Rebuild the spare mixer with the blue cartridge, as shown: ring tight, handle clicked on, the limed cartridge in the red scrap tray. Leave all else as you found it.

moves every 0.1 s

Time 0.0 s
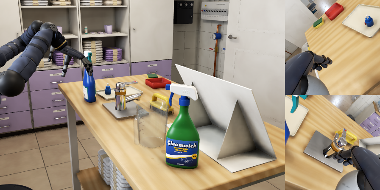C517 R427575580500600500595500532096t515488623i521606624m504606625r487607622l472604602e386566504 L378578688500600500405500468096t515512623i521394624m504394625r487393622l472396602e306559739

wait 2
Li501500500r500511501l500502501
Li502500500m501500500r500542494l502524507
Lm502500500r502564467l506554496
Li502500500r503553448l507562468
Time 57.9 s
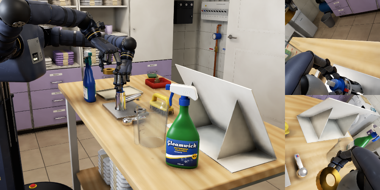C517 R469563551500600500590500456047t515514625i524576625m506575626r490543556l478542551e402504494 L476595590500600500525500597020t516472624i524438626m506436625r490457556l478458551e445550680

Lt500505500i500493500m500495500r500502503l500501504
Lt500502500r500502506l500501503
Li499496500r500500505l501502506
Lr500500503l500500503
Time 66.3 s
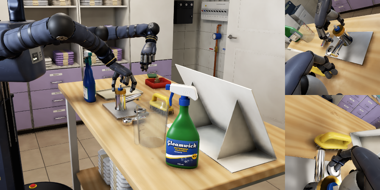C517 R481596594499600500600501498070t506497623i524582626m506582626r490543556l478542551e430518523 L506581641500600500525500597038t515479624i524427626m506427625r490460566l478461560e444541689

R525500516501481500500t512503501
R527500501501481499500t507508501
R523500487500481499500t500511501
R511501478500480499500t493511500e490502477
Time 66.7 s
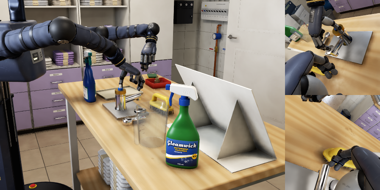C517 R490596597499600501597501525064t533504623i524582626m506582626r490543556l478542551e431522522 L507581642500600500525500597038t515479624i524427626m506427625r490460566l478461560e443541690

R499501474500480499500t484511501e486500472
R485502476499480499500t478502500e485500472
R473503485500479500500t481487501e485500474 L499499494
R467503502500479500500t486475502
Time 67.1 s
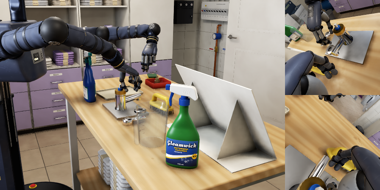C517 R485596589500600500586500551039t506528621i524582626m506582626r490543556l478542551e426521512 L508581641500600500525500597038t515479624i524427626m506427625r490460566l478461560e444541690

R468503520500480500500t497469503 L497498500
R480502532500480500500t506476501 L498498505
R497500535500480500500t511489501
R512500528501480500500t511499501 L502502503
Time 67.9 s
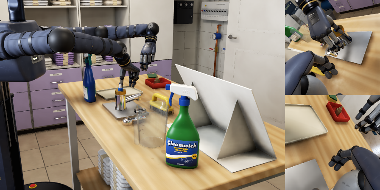C517 R486596603499600500545500589051t529516623i524582626m506582626r490543556l478542551e431531518 L506581643500600500525500597038t515479624i524427626m506427625r490460566l478461560e443541690

R503504458500479499500t482497500 L502501496
R478506463500479499500t483488500e485514472
R460506476501481500500t494499501i500496500m500495500r500498510l501497509e482507471
R469501490500488500500t501504501i500495500m500494499 L497497500
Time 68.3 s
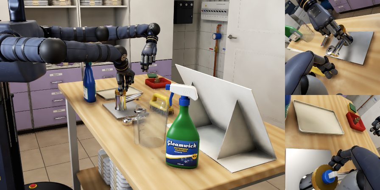C517 R477598589500600501519499598052t511513623i524581626m506580626r490541561l479540555e426537507 L507580640500600500525500597038t515479624i524427626m506427625r490460566l478461560e444541689

R489499500t504500501i500495500m500494499
Rt504500501i500499500m500497499
Rt503511499i500498499m500495499r500500499l500500499
Rt501522497i499493499m500494499r500500497l500500497
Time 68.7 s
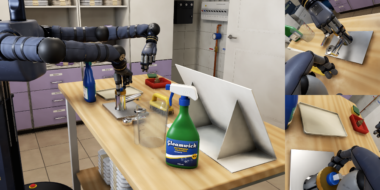C517 R476598590500600500517500599049t515514624i524578625m506578625r490541565l479539559e425537506 L507581641500600500525500597038t515479624i524427626m506427625r490460566l478461560e444541690

Rt500525496i499491499m500492498l501500497
R500499501t500521496m500490498r500500497l501501497 L499499501
Rt500522495i499488498m500487497r500500497
Rl500500498
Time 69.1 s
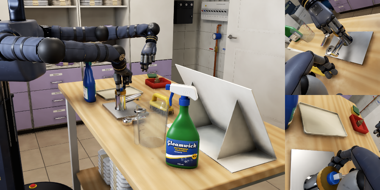C517 R476598590500600500517500598047t514516624i524577625m507578625r490541561l479540555e425537506 L507581641500600500525500597038t515479624i524427626m506427625r490460566l478461560e443541690

Ri499490498m500488497r500500497l500500498
R500499501500502500500
R500499501500514500500t499523496r500501497l500501498e496487496
R501499500500527500500e494473496
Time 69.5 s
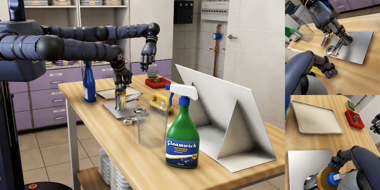C517 R476598590499600500531500595047t512515624i524576625m507578625r490541558l479540553e424535505 L507581641500600500525500597038t515479624i524427626m506427625r490460566l478461560e443541690

R501499500500533500500
R500499500500532500500t501524495r500501498l500501498
R500500500500531500500e499483504
R500500500500533500500e501504500
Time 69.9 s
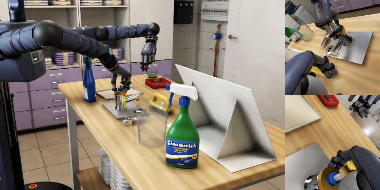C517 R476598590499600500571501570047t510516624i524576625m507578625r490542556l478541551e423524506 L507581642500600500525500597038t515479624i524427626m506427625r490460566l478461560e443541690

R500499499500538500500e505516502
R501499499500542500500
R501499500500544500500t504522496r499501500
R501499500500546500500
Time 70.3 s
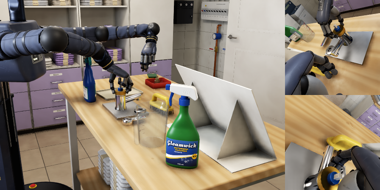C517 R476598590499600500599501515047t511516624i524577625m507578625r490542556l478541551e426529510 L507581641500600500525500597038t515479624i524427626m506427625r490460566l478461560e443541690

R500499500500547500500e519498535
R500499499499547500500
R500499499499546500500e517500540
R499499499499542500500e513497537
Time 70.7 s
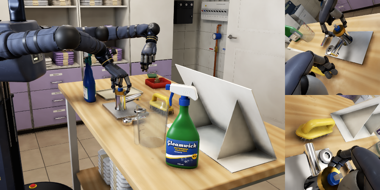C517 R476598590500600501589500455047t510516624i524577625m507578625r490543556l478541551e434529525 L507581642500600500525500597038t515479624i524427626m506427625r490460566l478461560e443541690

R499499499499526500500
hold
Rt508522496m498487497
hold
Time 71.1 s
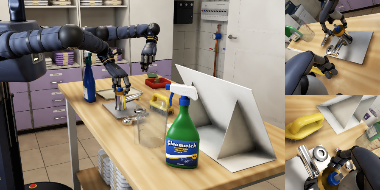C517 R476598591500600500577500436047t508517624i525576625m508579626r490543556l478541551e436528532 L507581641500600500525500597038t515479624i524427626m506427625r490460566l478461560e443541690

R498499499501505500500t509522496i498491499
R499499499501525500500
R499499500500539501500e508508529
R500499501500528501500t510522496
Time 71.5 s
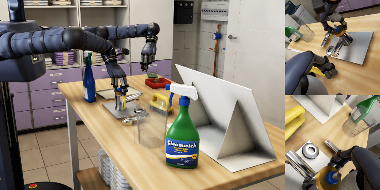C517 R476598590500600500549500413045t506518623i525577625m506577625r490543556l478541551e437530538 L507581641500600500525500597038t515479624i524427626m506427625r490460566l478461560e443541689

R501499502500510500500
Rt514521496i498489498
hold
R501499501501506500500t516521496i497489498
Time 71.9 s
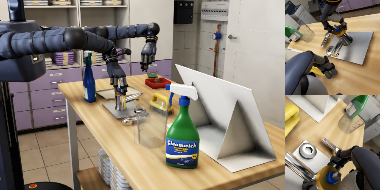C517 R476598590500600500545500411044t506518623i525577625m506577625r490543556l478541551e438531540 L507581641500600500525500597038t515479624i524427626m506427625r490460566l478461560e444541689

R501499501501525500500e502498516
R501499501501539500500e502489528
R503499502500528500500t517521496m499491498
R505499502500511500500
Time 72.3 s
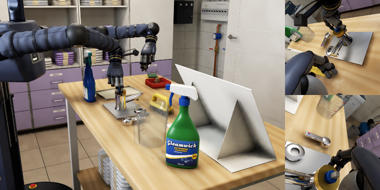C517 R475598590499600499509499400042t505519623i525578625m506575625r490543556l478541551e438529548 L506581641500600500525500597038t515479624i524427626m506427625r490460566l478461560e443541689

Rt519520496i497487498m500493498
hold
Rt514514498i498490499m500495499
Rt504504500i500497500m500499500
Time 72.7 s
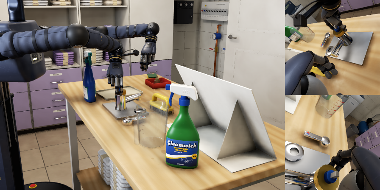C517 R475598590499600499508499400042t506520623i524579625m506575625r490543556l478541551e438529548 L506580641500600500525500597038t515479624i524427626m506427625r490460566l478461560e443541690

Rt500499500i501501500m499501500
Rt500497500i501502500m500502500
Rt501497500i500503500m500503500
Rt501495500i500504500m500504500
